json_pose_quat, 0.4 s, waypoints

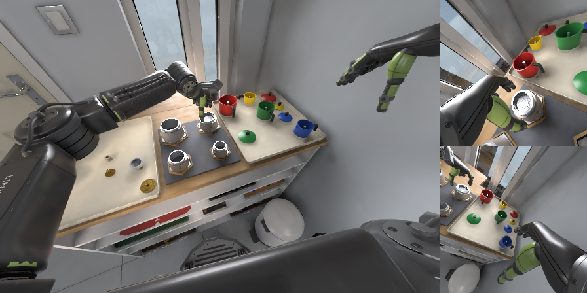R 343 -411 312, 0 0 -100, 100 0 0, 96, tips 15 -12 123, 21 106 124, 4 106 125, -13 107 122, -28 104 102. L 615 -62 110, -1 -6 -100, -92 40 -2, 78, tips 15 0 124, 24 -93 125, 6 -93 125, -10 -40 66, -22 -39 59. Base. Camera 98 -19 500, 62 -13 -77, -20 -98 0
{"right": {"position": [0.343, -0.411, 0.312], "rotation": [0.002, -0.707, -0.707, 0.000], "gripper": 0.096, "thumb": [0.015, -0.012, 0.123], "index": [0.021, 0.106, 0.124], "middle": [0.004, 0.106, 0.125], "ring": [-0.013, 0.107, 0.122], "little": [-0.028, 0.104, 0.102]}, "left": {"position": [0.615, -0.062, 0.110], "rotation": [0.020, 0.549, -0.835, 0.023], "gripper": 0.078, "thumb": [0.015, 0.000, 0.124], "index": [0.024, -0.093, 0.125], "middle": [0.006, -0.093, 0.125], "ring": [-0.010, -0.040, 0.066], "little": [-0.022, -0.039, 0.059]}, "base": [0.000, 0.000, 0.000]}

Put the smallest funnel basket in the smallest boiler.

{"right": {"position": [0.343, -0.410, 0.313]}, "left": {"position": [0.544, 0.069, 0.118], "rotation": [0.012, 0.567, -0.824, 0.012], "middle": [0.006, -0.094, 0.125]}}
